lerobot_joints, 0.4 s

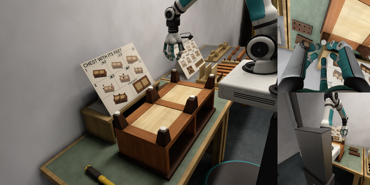R joints 2 12 113 0 55 -62, 528 -15 1069, 0 0 -100, 50 86 0, 38, tips 0 -27 146, 26 -9 147, 16 22 147, -16 22 147, -26 -8 146. Torso joints 714. Base. Camera -118 988 1457, 62 -64 -46, -75 -65 -11
{"j1.pos": 1.9, "j2.pos": 12.1, "j3.pos": 112.5, "j4.pos": 0.0, "j5.pos": 55.2, "j6.pos": -61.6, "grip.pos": 24, "thumb_x.pos": 0.0, "thumb_y.pos": -27.2, "thumb_z.pos": 146.4, "index_x.pos": 26.1, "index_y.pos": -8.7, "index_z.pos": 146.7, "middle_x.pos": 16.0, "middle_y.pos": 22.2, "middle_z.pos": 146.5, "ring_x.pos": -15.9, "ring_y.pos": 21.6, "ring_z.pos": 146.6, "little_x.pos": -25.6, "little_y.pos": -8.3, "little_z.pos": 146.4, "t1.pos": 714.3, "forward.pos": 0.0, "left.pos": 0.0, "turn_left.pos": 0.0}

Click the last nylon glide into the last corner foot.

{"j1.pos": 2.0, "j2.pos": 11.4, "j3.pos": 111.6, "j4.pos": 0.0, "j5.pos": 57.0, "j6.pos": -61.7, "grip.pos": 25, "thumb_x.pos": 0.0, "thumb_y.pos": -26.8, "thumb_z.pos": 146.7, "index_x.pos": 26.5, "index_y.pos": -8.8, "index_z.pos": 146.7, "middle_x.pos": 15.8, "middle_y.pos": 22.8, "middle_z.pos": 147.0, "ring_x.pos": -15.9, "ring_y.pos": 22.6, "ring_z.pos": 146.6, "little_x.pos": -26.2, "little_y.pos": -8.2, "little_z.pos": 146.2, "t1.pos": 714.3, "forward.pos": 0.1, "left.pos": 0.0, "turn_left.pos": 0.0}
